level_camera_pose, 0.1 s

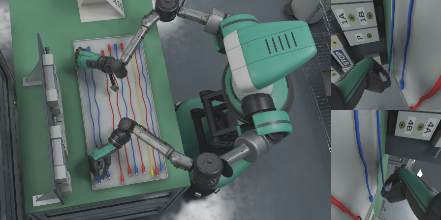R -137 1547 833, -27 53 81, -96 -4 -29, 0, tips 15 36 124, 16 58 126, 7 44 65, -10 42 58, -21 41 53. L -40 1548 326, 3 53 -85, 100 3 6, 1, tips 15 -35 124, 16 -57 126, 6 -44 65, -10 -42 58, -22 -41 52. Base. Camera 1592, 12 93 36, 99 -13 0
R466887458473553581404496471000t500500500i500500500m500500500r500500500l500500500 L490887332503553415600503506001t500500500i500500500m500500500r500500500l500500500 B500500500

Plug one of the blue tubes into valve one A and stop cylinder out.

R466886457471553580405497467000t501507498i501493498l500501500 L490886331500553415600503503000t501492498i501508497
